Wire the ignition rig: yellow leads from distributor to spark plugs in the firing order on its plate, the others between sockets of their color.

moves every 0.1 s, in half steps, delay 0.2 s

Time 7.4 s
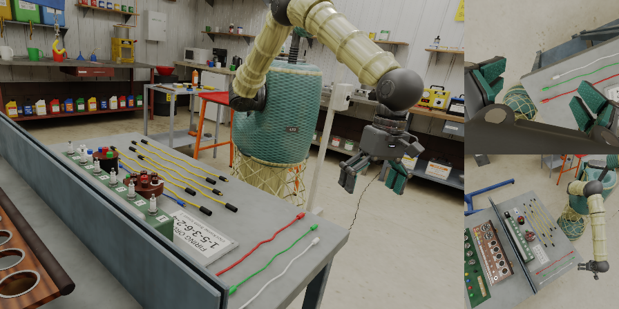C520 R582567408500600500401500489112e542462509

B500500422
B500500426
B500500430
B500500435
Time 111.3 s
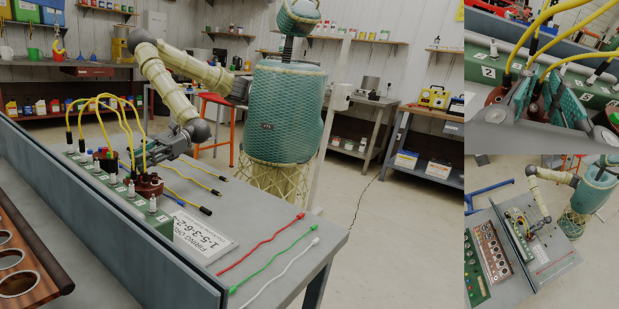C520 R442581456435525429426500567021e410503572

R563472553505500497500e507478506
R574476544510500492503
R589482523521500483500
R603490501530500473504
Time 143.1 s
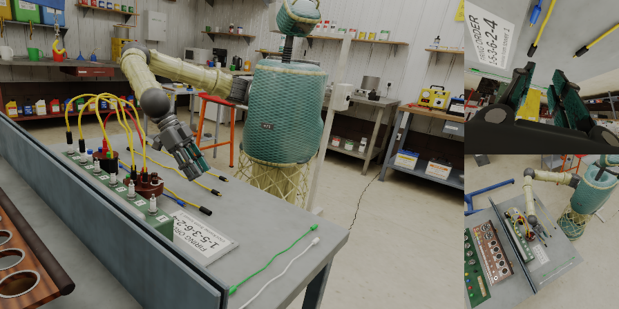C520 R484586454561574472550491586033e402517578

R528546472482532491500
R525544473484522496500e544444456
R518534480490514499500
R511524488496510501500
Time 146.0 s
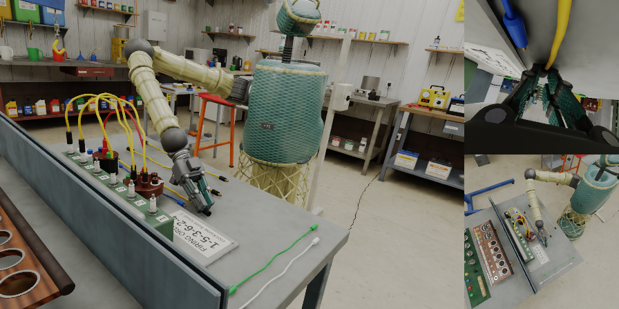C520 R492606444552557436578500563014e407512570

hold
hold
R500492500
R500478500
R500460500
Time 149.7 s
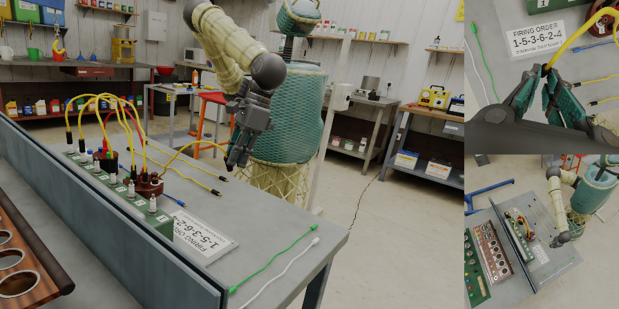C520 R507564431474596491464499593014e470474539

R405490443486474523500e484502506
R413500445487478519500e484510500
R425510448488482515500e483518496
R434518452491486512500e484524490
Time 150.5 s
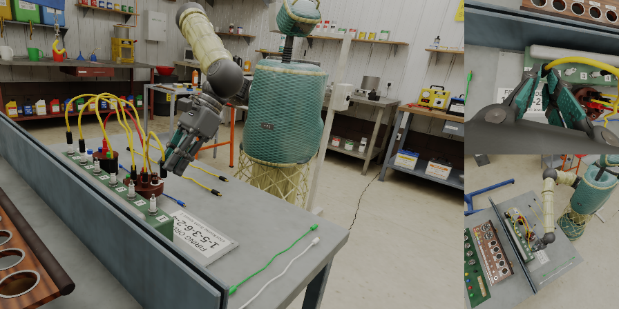C520 R472564409456583467439499579014e463478539

R491504494
R499502498
hold
hold
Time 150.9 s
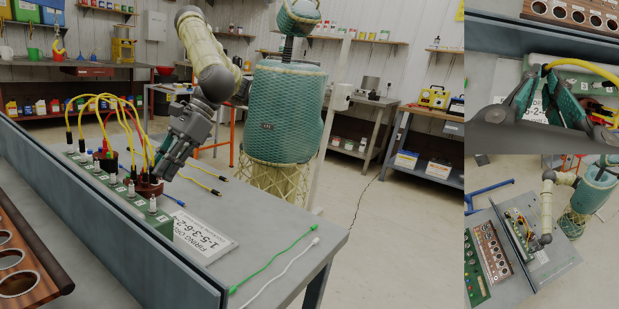C520 R468566406455582464437500577014e463481537

R500514498500498500500
R499528496
R499530496
R500524498498500500500
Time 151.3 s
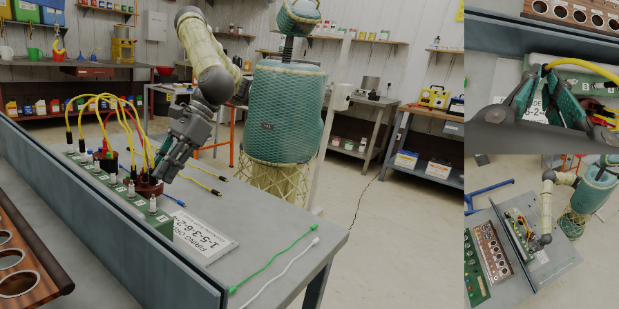C520 R468568406456582464436500577014e463482537

R502520500
R502518500e493512494
R500512500e493510496
Re497506497
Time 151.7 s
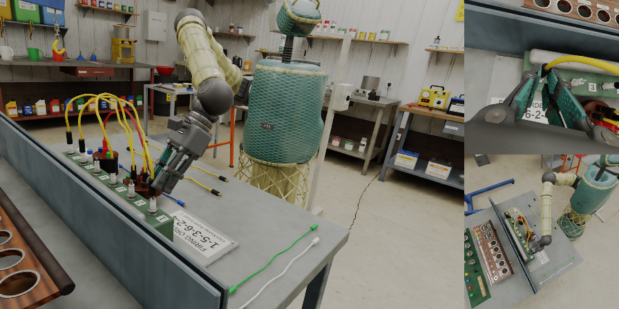C520 R469573405456582463436500577014e463484535

hold
hold
R499508498
R495506497
R493504494
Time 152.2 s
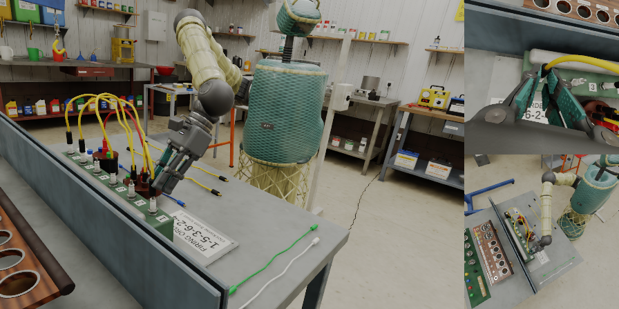C520 R469573406456581462436501577014e462484535

R491504494
hold
R497506497
R500506500
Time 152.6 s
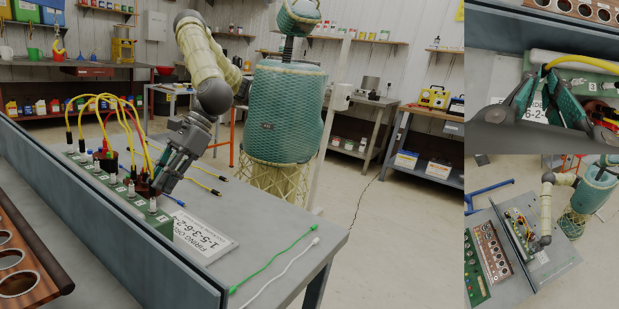C520 R468573405456582463436500577014e462485535

R504504501
R505504503
R507504506
hold
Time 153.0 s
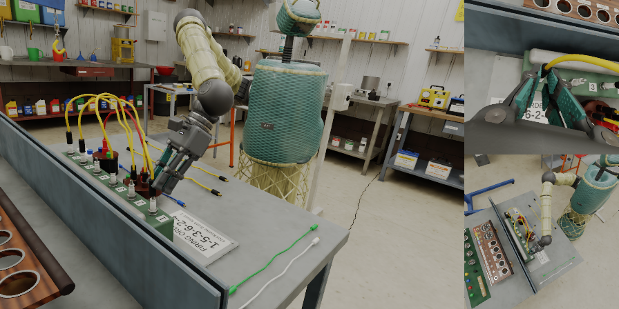C520 R469573406456582463436500577014e462484535

hold
R503502503502500499500
R502508500
R500514498503500497500
R500518500
R500524500505500495500
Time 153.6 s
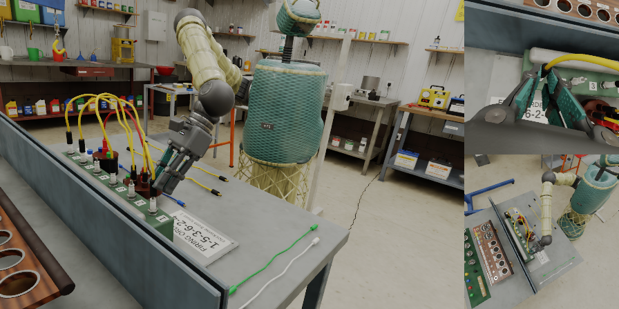C520 R469574406456581463436500577014e463484536

R499526498
R500528498505500495500
R502534499
R502538499506498493500
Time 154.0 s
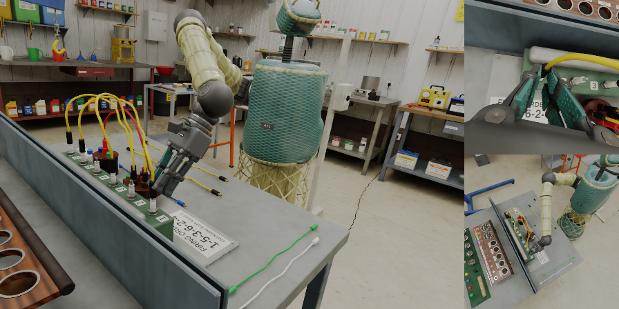C520 R469575406456582463436500577014e463484535

R502542499
R500542498
hold
hold
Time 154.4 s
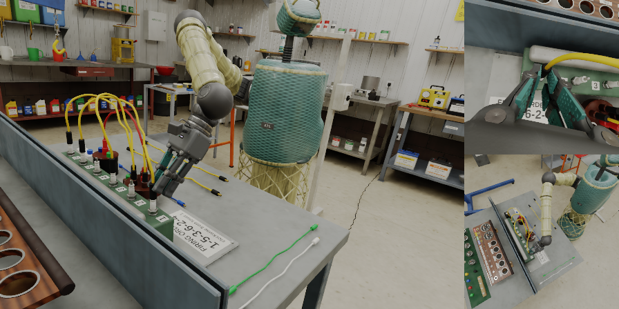C520 R469576406457582463436501577014e462485535

R500518498
R500502498
R500498498
hold
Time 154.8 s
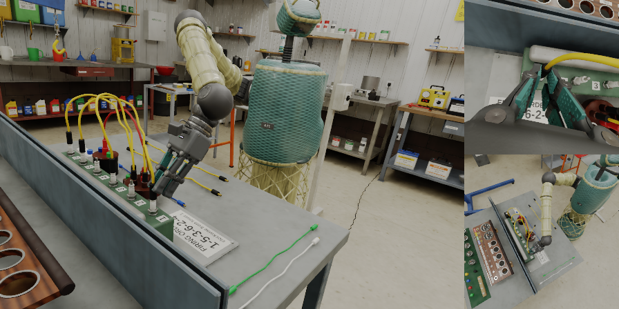C520 R469576406457582463436501577014e463485535

hold
R502496499
hold
hold
R500500500500500500500
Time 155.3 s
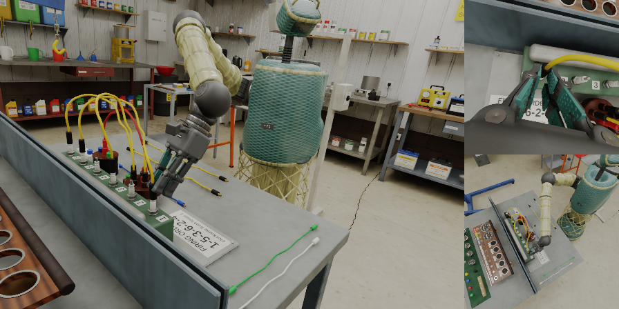C520 R469576406459584465436500577014e462485535

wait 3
R502500500500500500510
R502500500500500500509
hold
hold
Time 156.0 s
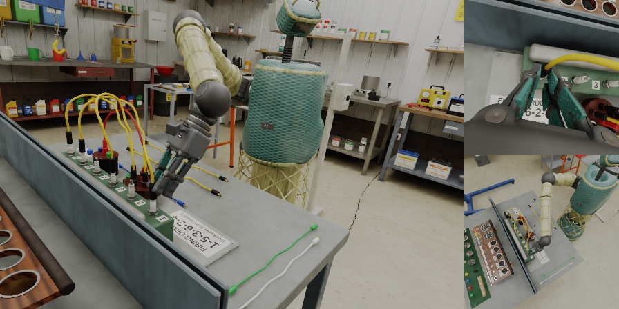C520 R469576406459584465436500577021e462485535

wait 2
R505492503
R512484509
R522474518
R532470527
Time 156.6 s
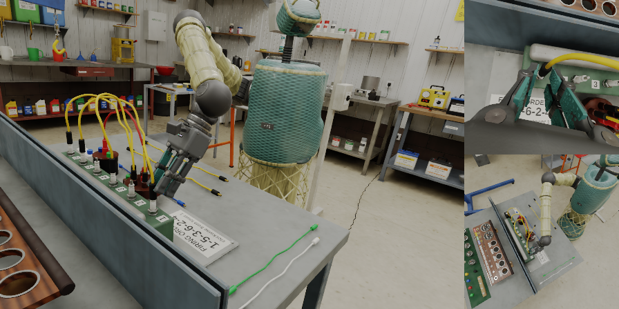C520 R469575406459584465436500577023e462485535

R544462538e506462524
R550458548500498498504e502456532
R547458557502494499500e496450540
R542464571505488497507e483452549
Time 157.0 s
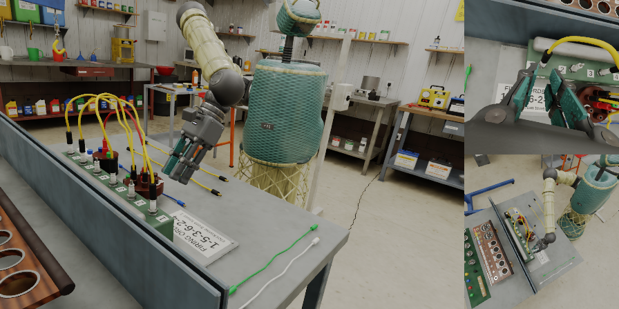C520 R477568413459584465436501577023e464478539

R529478588508480494500e455458565
R511490602508472492503e426468578
R493502610511464490500e406482585
R480514610515460489500e395500589
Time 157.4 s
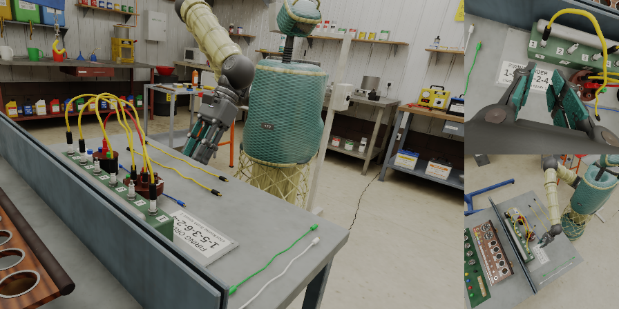C520 R485561430465586463427500569033e460467550

R460524601515458491500e388520585
R440532590515458491500e384538584
R423540582517458492500e385554578
R417548576518458494500e392566574
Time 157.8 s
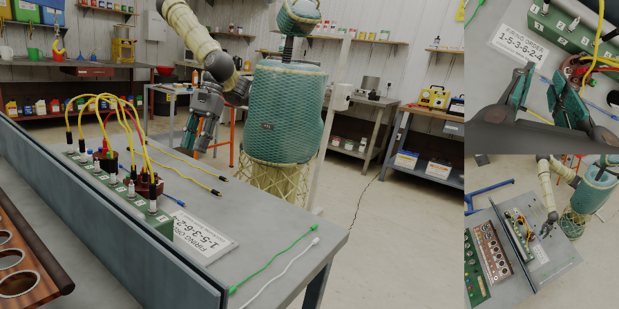C520 R480564452482591463410500544033e438466569

R414554571517458496500e406568569
R417558566517460498500e420566564
R425560559513466499500e435562554
R439562553511472499500e448554542
